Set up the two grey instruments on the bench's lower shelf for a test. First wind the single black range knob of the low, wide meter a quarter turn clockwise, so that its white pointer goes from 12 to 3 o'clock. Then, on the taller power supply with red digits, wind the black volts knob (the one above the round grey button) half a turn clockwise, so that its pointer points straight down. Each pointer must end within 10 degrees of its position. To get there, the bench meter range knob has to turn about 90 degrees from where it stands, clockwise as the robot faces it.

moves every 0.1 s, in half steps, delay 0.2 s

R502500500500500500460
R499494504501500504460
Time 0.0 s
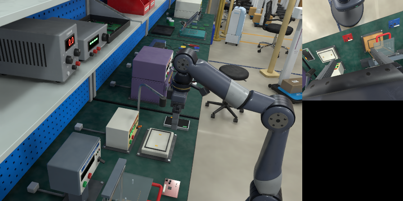C530 R534645464500600500478500402110e610615440

R494482509500500512460
R487468515502498520460
R480458522501498528460
R473448530503498536464
R466436537505498546500
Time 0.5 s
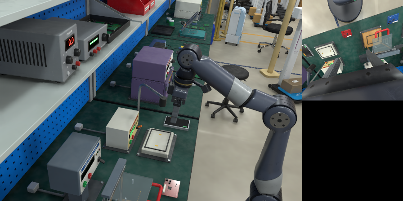C530 R532640466489599501479498402078e611615440

R461430542508496549500
R458430547508496549500
R455430552510496551500
R452430554510498551500
R448430557512500551500
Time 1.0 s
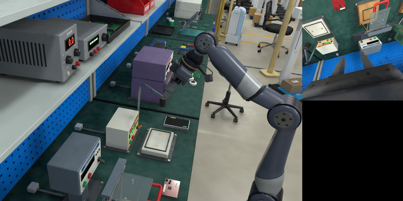C530 R521623477448586504484495401046e616614440

R443434562512500551500
R438436567512500553500
R433438572512502551500
R427442577512504551500
R424448578512506549500
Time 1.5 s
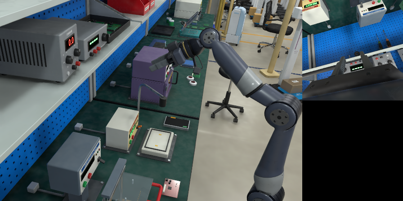C530 R506604494415551512486499401046e616614442

R420456579509508547500
R415464578508508543500
R422474568507508535500
R432486556505506527500
R445492541504504522500
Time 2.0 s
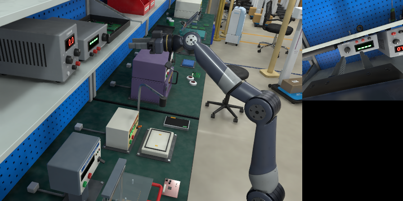C530 R484592515403512520480501402046e603618453

R459496528501504516500
R476498513500502510500
R491500504
hold
hold
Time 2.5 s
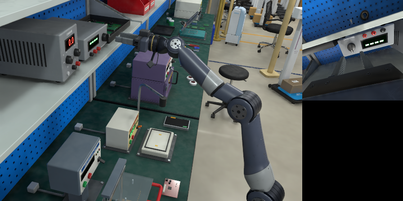C530 R473590524403497524476500403046e592624461

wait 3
R504498499
hold
hold
R502498500
hold
R500500500
R492504502
R482508503
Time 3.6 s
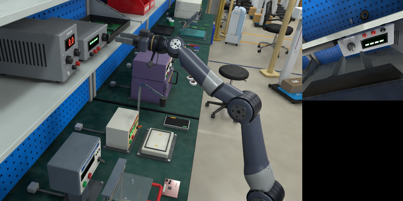C530 R473590524403497524476500403046e592624461

R469512508502500502500
R458514512
R454508513500500502500
R456500513500500502500
R465498509
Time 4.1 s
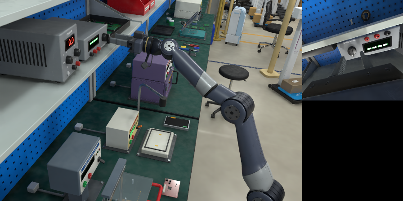C530 R466593526403496524476500403046e586628465

R478498504
R492496502
hold
hold
R504498499500500500494
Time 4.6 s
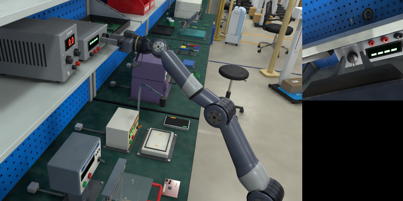C530 R458593528403496524476500403046e575637471

hold
hold
R504498499500500502494
hold
R502498500500500500494
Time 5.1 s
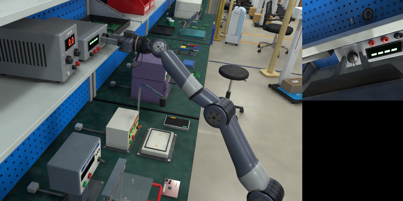C530 R458593528403495524476500403036e575637471

R502498500
hold
hold
R502498500500500500494
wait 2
R502498500479500506500
R502498500455498511500
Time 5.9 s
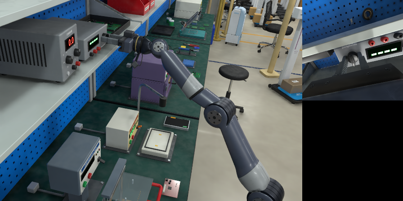C530 R458593528403495524476500403033e575637471

R502498500430496518500
R502498500411494524500
R502498500401494525500
R502498500399494526500
R502498500401494525500
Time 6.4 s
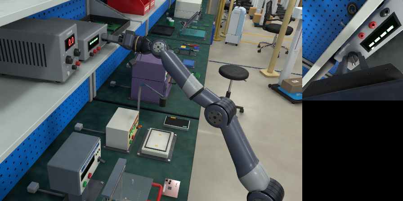C530 R458593528403495524483443420033e575637470

R502498500403494525500
R500498500421496522500
R500498500442496515500
R500498500469498510500
hold
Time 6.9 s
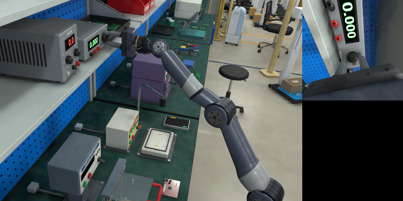C530 R458593528403496524501401490033e575637471

hold
R500496500500500502514
hold
hold
hold
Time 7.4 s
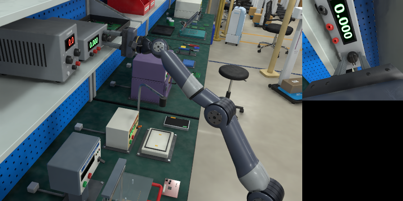C530 R458593528403496524504400499041e575637471

R504498497500500500500
R513498495498500498500
R524498489499500494500
R540498474510502488500
R548498456523504481500
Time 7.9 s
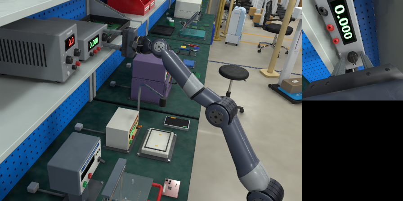C530 R459593527403497524503400500047e576636470

R547494430540502476500
R537492409556498473494
R523490398568496474500
R511490398573492476496
R499492402575490477500
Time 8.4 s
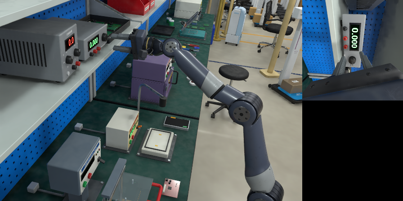C530 R469592510404507526484408465041e591622456

R492490406575490479500
R488490409576490481500
R484490409576488483500
R481490412575488485500
R476490411575488487500
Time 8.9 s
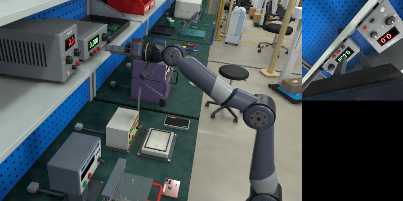C530 R468590484403508523476459412040e598618445

R472488408576488491500
R468488408572488494500
R468490419562490496500
R470492432551492498500
R474494450535494499500
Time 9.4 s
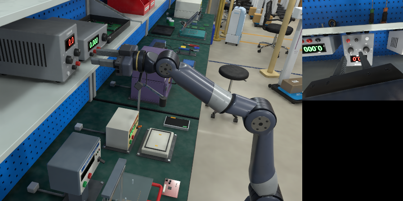C530 R460587459401504516485528405040e596618439

R481496467520496500500
R491498485510498500500
hold
hold
hold
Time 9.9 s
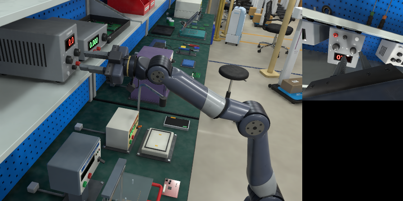C530 R454586448401501513489550414040e590620437

hold
hold
R503498504
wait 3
R496500503
R488502502
R478504502500500502500
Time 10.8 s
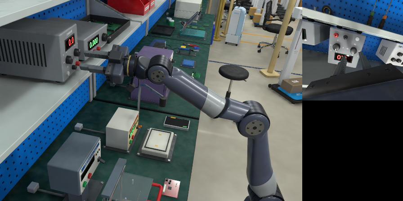C530 R454586449401501513489550414040e590620437

R472504501
R470502504
R473498505
R478498504
R484498503
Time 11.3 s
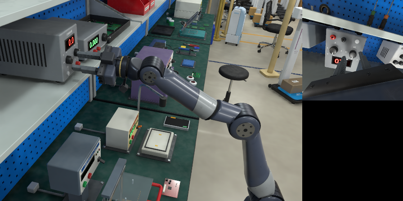C530 R448587449401500513489550414040e582624437

hold
R500498502
hold
R502498502500498500494
hold
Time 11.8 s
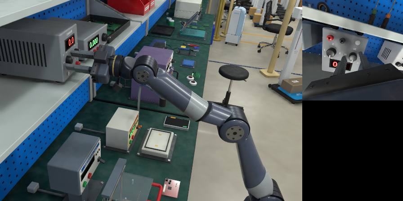C530 R443587450401500513489550414040e576627438

R504500501500500500494
hold
R504498501500500500494
R502498502
R502496502500500502494
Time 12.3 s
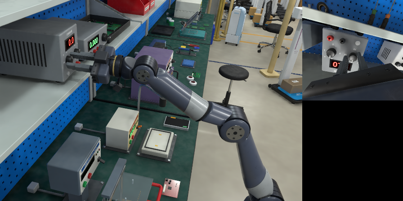C530 R444587450401500512489550414029e577627438

hold
hold
hold
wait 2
R502496502478500502500
R503496504454500505500
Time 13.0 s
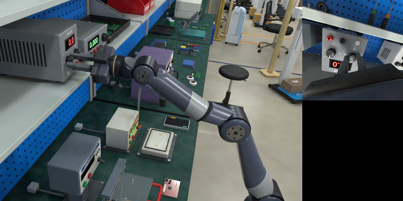C530 R444588450401500512489550414025e577627438

R503496504429500510500
R503496504407500514500
R503496504397500514500
R503496504397500514500
R503496504397500514500
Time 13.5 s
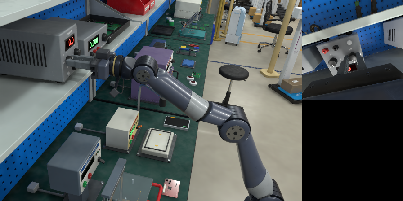C530 R444588450401500512488492401025e577627438

R503496504395500514500
R503496504395500514500
R503496504397500514500
R503498506394500512500
R503498506394500512500
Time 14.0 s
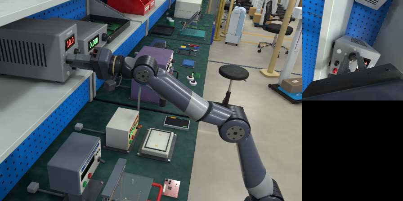C530 R444587449401500512494413452025e577627438

R503498506394500512500
R503498506396500512500
R503498506396500512500
R503498506400500511500
R503500504418500510500
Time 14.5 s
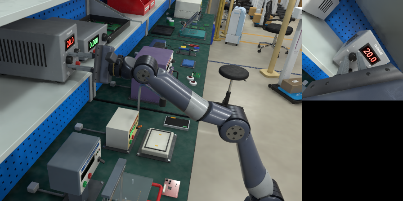C530 R444587449401500512505411546025e577627438

R503500504440500508500
R503500504466500505500
hold
hold
R503500504500500498517
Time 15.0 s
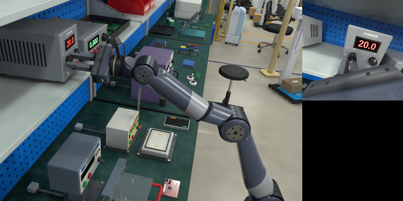C530 R444587449401499512510450586025e577627438

hold
hold
R502498502
R504498501
R516500499
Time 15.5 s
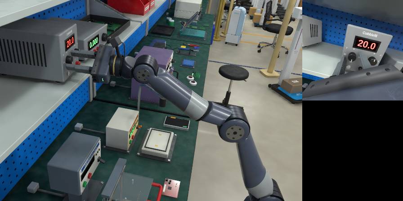C530 R444587450401500512510450586042e576627438

R530498498
R552496496
R568498493
R574498492
R570500492
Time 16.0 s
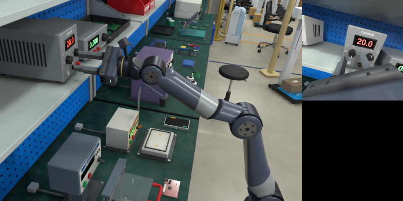C530 R451587449401500512510450586042e585623438

R556500495
R538500499
R518500500
hold
hold
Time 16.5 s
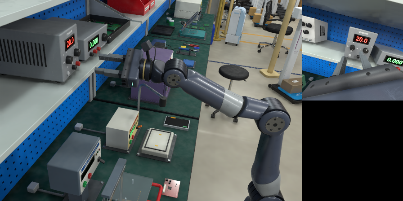C530 R466587447401500512510450586042e604616436

hold
hold
hold
hold
hold
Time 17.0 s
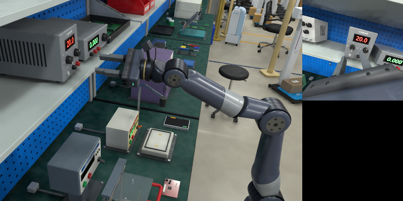C530 R466587447401500512510450586042e604616436

hold
hold
hold
hold
hold
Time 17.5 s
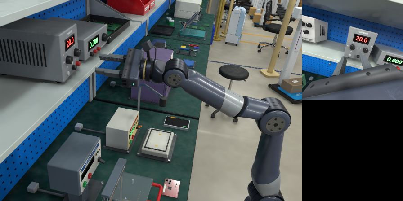C530 R466587447401500512510450586042e604616436

done
